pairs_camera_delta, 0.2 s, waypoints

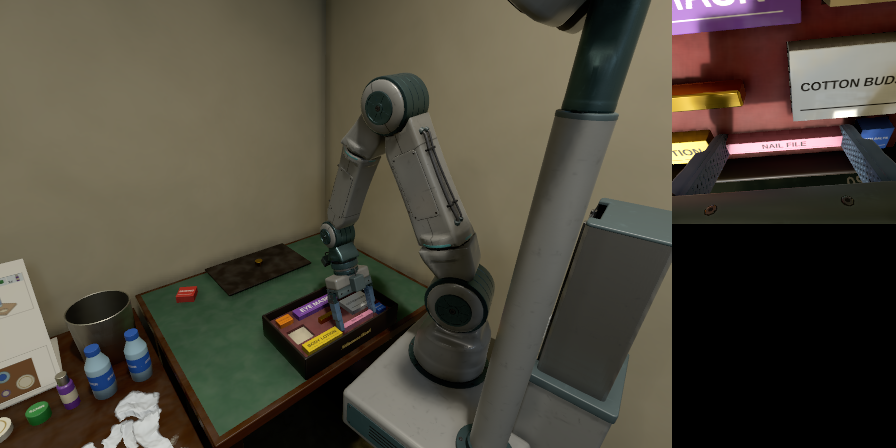R 53 237 891, 22 97 13, 76 -25 60, 100. Base. Camera 638, 2 -91 -41

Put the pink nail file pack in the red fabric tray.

position x=+0 y=+0 z=+0 rotation rx=+0.0 ry=+0.0 rz=+0.0 grip=+10 | base forward=+0 left=+0 turn_left=+0.0
